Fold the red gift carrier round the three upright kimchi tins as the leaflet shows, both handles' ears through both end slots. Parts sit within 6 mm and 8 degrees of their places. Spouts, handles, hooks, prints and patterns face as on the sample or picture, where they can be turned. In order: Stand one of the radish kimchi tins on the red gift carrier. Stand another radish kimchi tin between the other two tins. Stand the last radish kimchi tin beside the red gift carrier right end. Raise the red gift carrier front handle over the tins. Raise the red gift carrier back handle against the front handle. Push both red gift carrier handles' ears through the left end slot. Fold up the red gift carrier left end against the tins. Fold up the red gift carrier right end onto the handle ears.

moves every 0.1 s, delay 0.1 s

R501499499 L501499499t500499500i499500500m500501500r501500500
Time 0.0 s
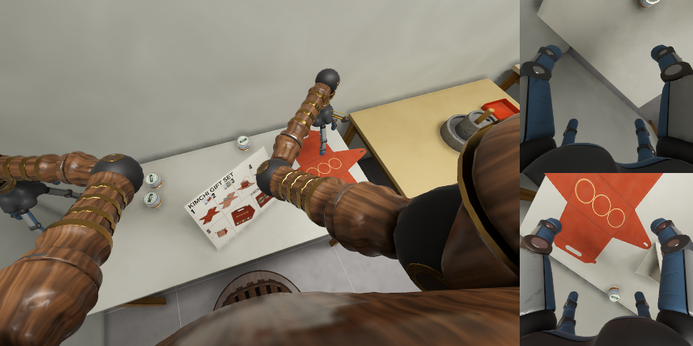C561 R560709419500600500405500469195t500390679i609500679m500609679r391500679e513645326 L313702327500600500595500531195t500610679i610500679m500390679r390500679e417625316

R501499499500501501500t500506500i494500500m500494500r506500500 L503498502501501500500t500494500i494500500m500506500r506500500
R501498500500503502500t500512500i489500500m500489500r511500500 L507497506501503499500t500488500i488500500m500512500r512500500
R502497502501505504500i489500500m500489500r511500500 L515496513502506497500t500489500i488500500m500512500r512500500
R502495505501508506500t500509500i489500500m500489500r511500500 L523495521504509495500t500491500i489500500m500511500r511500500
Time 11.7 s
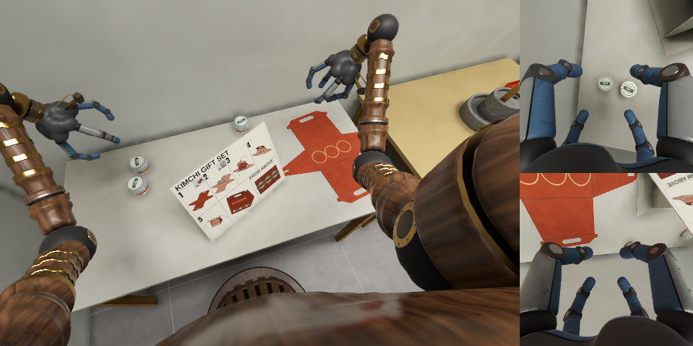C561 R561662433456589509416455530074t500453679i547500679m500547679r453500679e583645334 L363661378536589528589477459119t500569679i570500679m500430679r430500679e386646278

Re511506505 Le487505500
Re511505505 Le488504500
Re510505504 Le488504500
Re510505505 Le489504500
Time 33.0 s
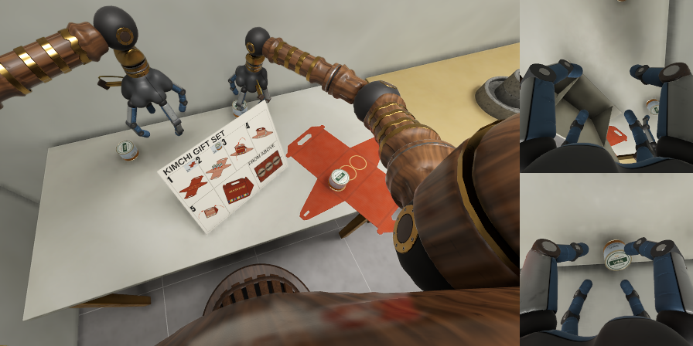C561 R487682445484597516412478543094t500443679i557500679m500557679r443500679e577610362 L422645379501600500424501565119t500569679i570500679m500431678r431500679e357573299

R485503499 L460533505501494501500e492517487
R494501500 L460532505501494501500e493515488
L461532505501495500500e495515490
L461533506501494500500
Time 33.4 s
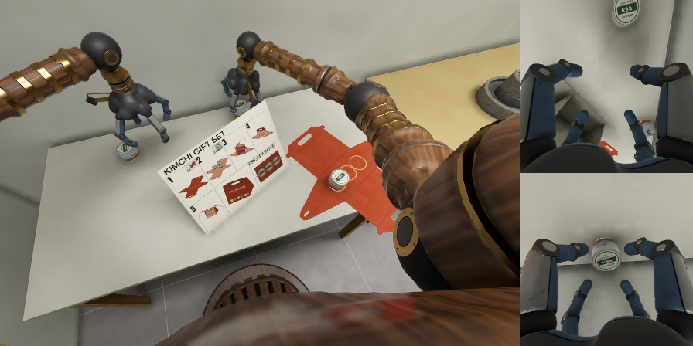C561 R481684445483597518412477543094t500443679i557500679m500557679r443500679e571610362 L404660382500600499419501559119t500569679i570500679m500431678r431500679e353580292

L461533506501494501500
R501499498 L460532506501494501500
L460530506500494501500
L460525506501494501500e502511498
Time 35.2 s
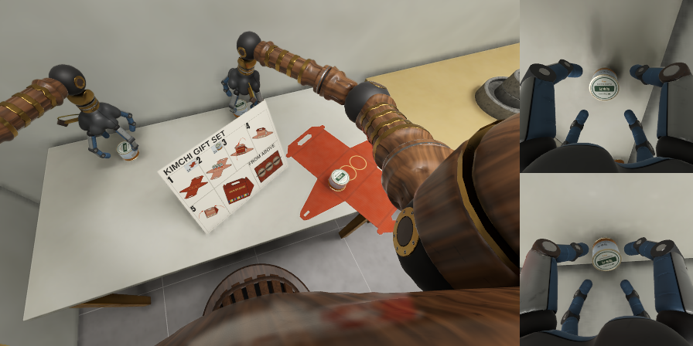C561 R481684445483597518412477543094t500443679i557500679m500557679r443500679e571611362 L365684389500600500409500542119t500569679i570500679m500431678r431500679e352591287

hold
hold
R500501499 L501505498t500494500i494500500m500506500r506500500
R500504499 L502512497501500500500t500489500i489500500m500511500r511500500
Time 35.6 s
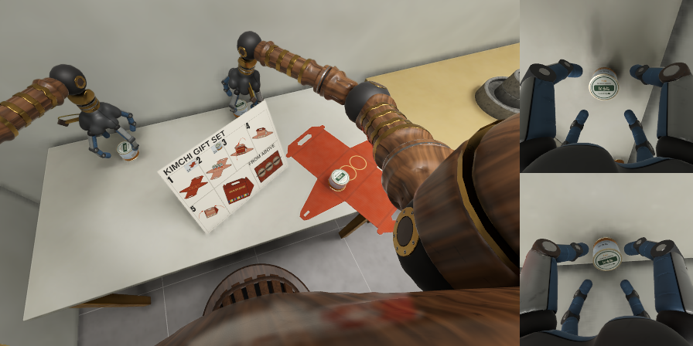C561 R481684445483597518412477543094t500443679i557500679m500557679r443500679e571611362 L365684389500600500409500542119t500569679i570500679m500431678r431500679e352591287

R499508499 L502521497t500488500i488500500m500512500r512500500
R498511499 L502525497t500488500i488500500m500512500r512500500
R498513500 L501521498t500489500i488500500m500511500r512500500
R499513501 L501514498t500489500i488500500m500511500r512500500
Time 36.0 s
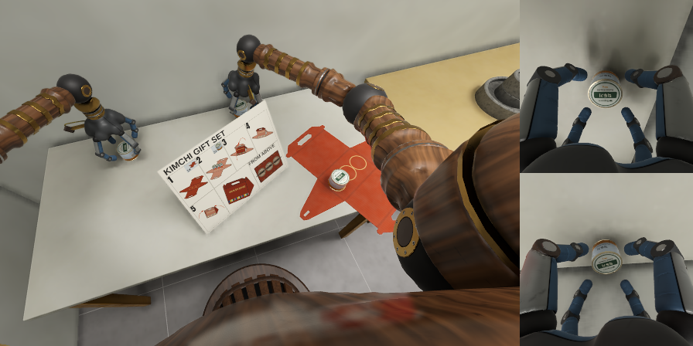C561 R480687445483597518412477543094t500443679i557500679m500557679r443500679e570612362 L365692388500600500409500542095t500557679i558500679m500442678r442500679e353596287

R499513501 Lt500489500i488500500m500511500r512500500
R498513501 L501500499t500489500i488500500m500511500r512500500
R498512501 Lt500494500i490500500m500511500r510500500
R499510501501500500500 L501499499t500496500i495500500m500504500r505500500
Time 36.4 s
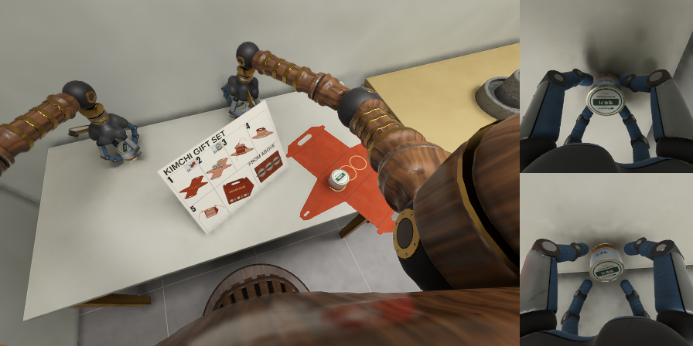C561 R479693446483597517412477543094t500443679i557500679m500557679r443500679e567614361 L365696388500600500409500542068t500543679i544500679m500455679r456500679e354599287

R500507501 Lt500497499i494500498m500505498r505500498
R500504500 Lt500488495i482499492m500516493r517499493
R500502499 Lt500480491i471499486m500528487r529500486
Lt500478490i468500484m500531486r532500485
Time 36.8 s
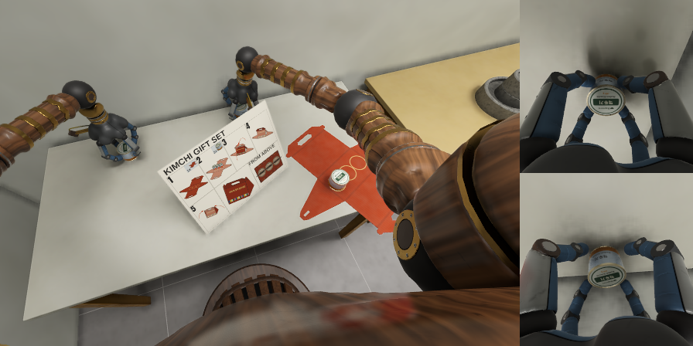C561 R479697447483597518412477542094t500443679i557500679m500557679r443500679e565616361 L365696388500600500409500542063t500541679i541500679m500458678r459500679e354599287

R501499499
Li469500485
Rt500503500i497500500m500498500r503500500
R501498498t500508500i492500500m500492500r509500500 L501495499
Rt500512500i488500500m500488500r512500500 L501490499500499500500
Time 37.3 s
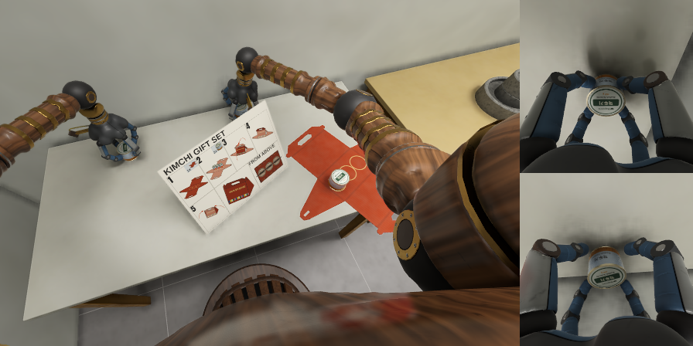C561 R479697447483597518412477542092t500445679i556500679m500556679r445500679e565616361 L365696388500600500409500542061t500539678i540500678m500459678r460500678e354599286

Rt500512500i488500500m500489500r512500500 L501482499500497500500e499490504
Rt500512500i488500500m500488500r513500500 L502475498500495500500
Rt500505500i495500500m500490500r506500500 L503467495500492500500
R501498499t500499500i495500500m501500500r501500500 L505462492500489500500
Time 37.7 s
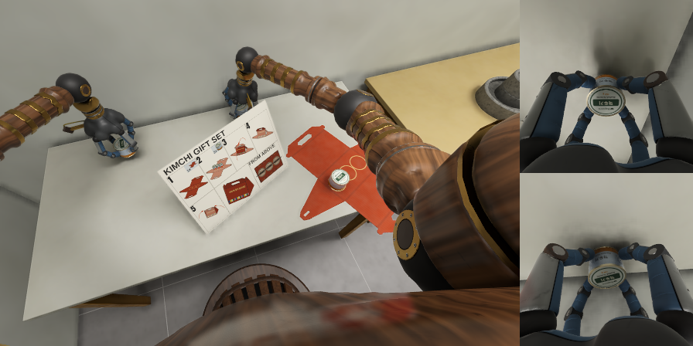C561 R479697446483597518412477542067t500458679i542500679m500544679r457500680e565616360 L366688387500600501407500537061t500539678i540500678m500459678r460500678e352595286

Rt500505498i494500498m500493498r508500497 L507458489500488500500e491481495
Rt500515494i482500493m500482493r521500492 L509457487499487500500
R501499499t500523491i472500487m500470487r532500486 L509456486499486500500
Rt500524489i468500484m499467484r534500483 L509457486499486499500
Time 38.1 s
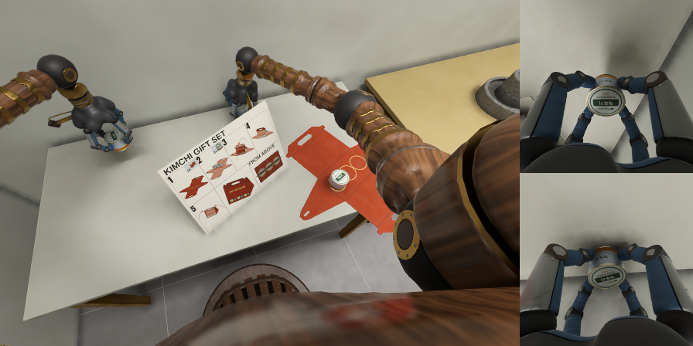C561 R479697446483597518412477542064t500459679i541500679m501543679r459500679e565616361 L369671383499600501402499519061t500539678i540500678m500459678r460500678e347587281

Rr533499484 L508460487500487499500e494484496
Rm498468485 L508467488499489499500e496484498
Rm498469486 L506475492499493500500
Ri469501486 L504484495499496500500
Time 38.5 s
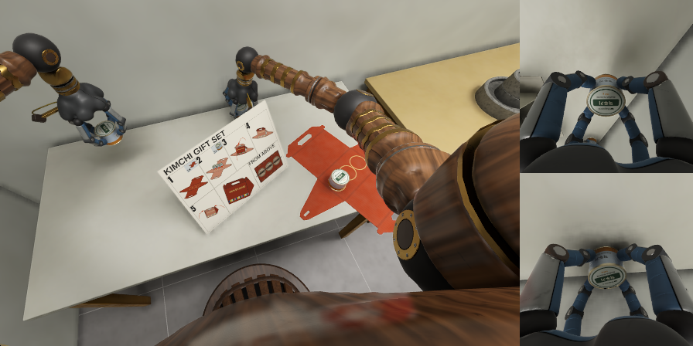C561 R479697447483597518412477542063t500460679i540500678m501542678r459500679e565616361 L372655378500600501400500501061t500539678i540500678m500459678r460500678e343580277

L502492497
hold
L501499499
hold
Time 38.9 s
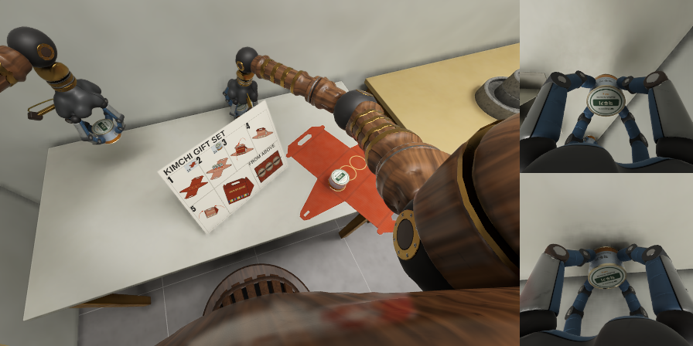C561 R479697447483597518412477542063t500460679i540500678m500542678r459500679e565616361 L372652377500600500400500498061t500539678i540500678m500459678r460500678e342578276

R501498499 L502498499
R502494498 L506495499500499500500
R504489497e502494503 L511490499500497500500
R508482496 L519483499500495500500
R512476494 L527476498500494500500
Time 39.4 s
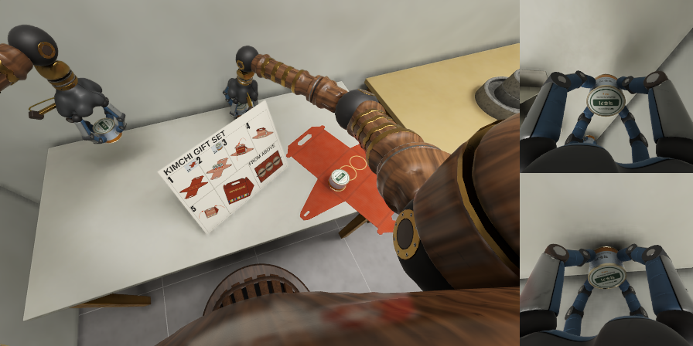C561 R480695446483597518412477542063t500460679i540500678m500542678r459500679e567615361 L374651377500600500400500496061t500539678i540500678m500459678r460500678e343577277

R520475492 L535470498500492500500e506487513
R530479491500499500500 L538467498500491500500e508486516
R541485490499498500500 L540466498500491500500e510484519
R549490489 L541466498500490500500
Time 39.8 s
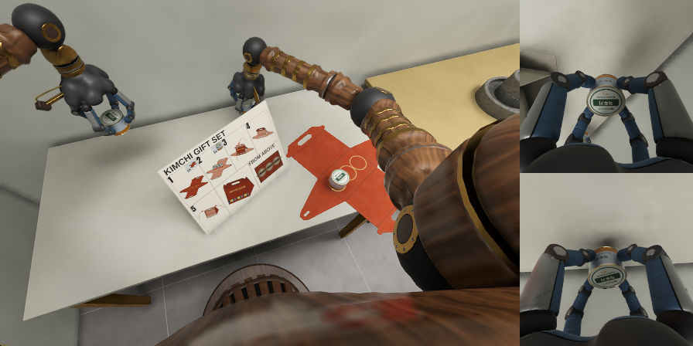C561 R488686443483597519412477542063t500460679i540500678m500542678r459500679e578613360 L387639377500600500401500485061t500539678i540500678m500459678r460500678e344572281

R553493488499499500500e541504485 L541468498500490500500
R554493488500498500500e541502483 L543473498499491499500
R554493488e539502481 L544479498499491499500
R553493487499499500500e536502480 L547484498500490499500
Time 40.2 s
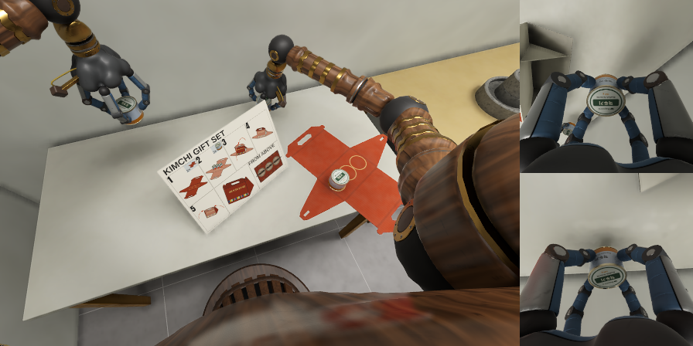C561 R509682439483597518411477540063t500460679i540500678m500542678r459500679e597615352 L405626376499600500405500470061t500539678i540500678m500459678r460500678e349566289

R553494487499498500500e534501479 L549489498500490500500
R553493487e533500478 L550491498500491500500
R551494483499498500500e532501476 L550493499500491499500
R548496478t500523490i469500486m497469486r533498485e531502473 L550495498500491499500
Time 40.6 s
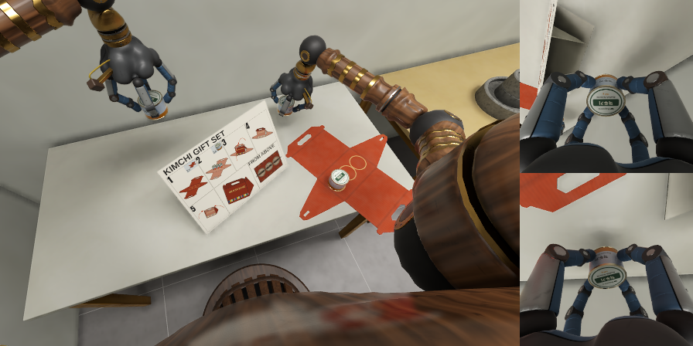C561 R529680434482597518411476538063t500460679i540500678m500542678r459500679e614616342 L424621376499600500409499458061t500539678i540500678m500459678r460500678e357563299

R545498473500498499500e530503470 L550497498500491499500i469501485m501530486
R543499468500498499500e530504467 L550498497500491499500
R542499466e528505464 L550499497500491500500
R542499465499498500500e526504463 L550499497500490500500
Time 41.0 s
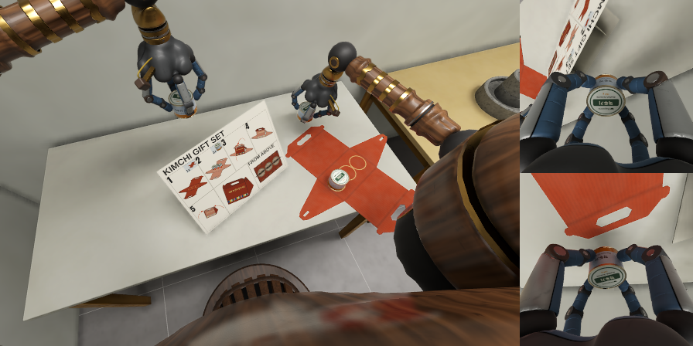C561 R552679422482597518409476535063t500460679i540500678m499542678r459500679e628618327 L448620376500600500417500444061t500539678i540501678m500459678r460500678e368561310

R543499466e525502462 L550499498501490499500
R543500466499498500500e523501461 L549500498501491499500
R542499465499498500500e521500460 L549499497500491499500
R541500465499498500500e520499460 L549499497500491499500
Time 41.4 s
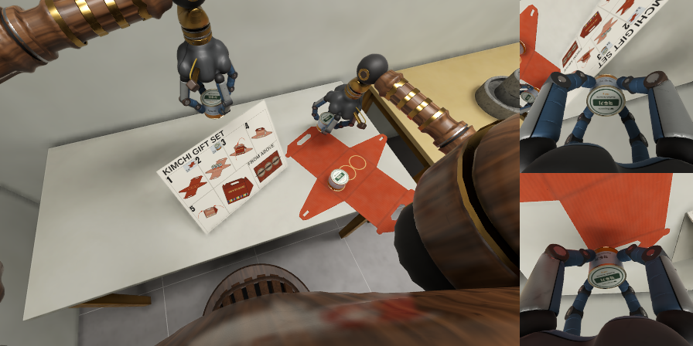C561 R571679408481597517409476533063t500460679i540500678m499542678r459500679e640620308 L470620376500600500426500432061t500539678i541501678m500459678r460500678e382561321

R542500466499498499500e518498460 L544499498500492500500
R541500466499498499500i470499486m499469486r533500484e515498459 L537499498501493500500
R537504466e512498460 L526499498501495499500
R532509468499499500500e508500463 L515499498500497499500
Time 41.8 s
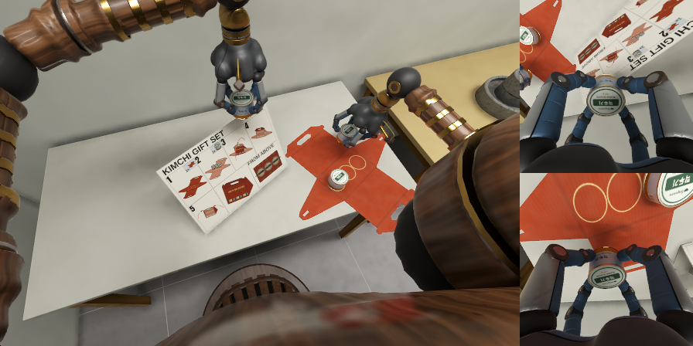C561 R589680393481597516408477530063t500460679i540500678m499542678r459500679e648619288 L490620375499600500436499423061t500539678i541501678m500459678r460500678e397560329

R522510476500499500500e504501473 L506499498
R512510483e507491485
R508510486e517469496 L499499499501500499500
R508509488e522455502
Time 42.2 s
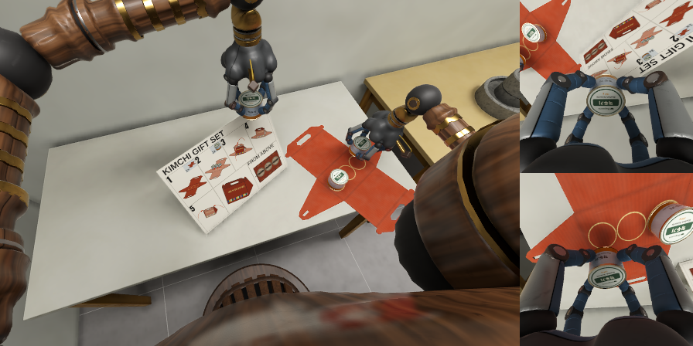C561 R599685383480597516407476529063t500460679i540500678m500542678r459500679e651618274 L494620375500600500438499422061t500539678i541501678m500459678r460500678e400560330

R507508489e518458504
R505505491e511471505
L499499498
hold
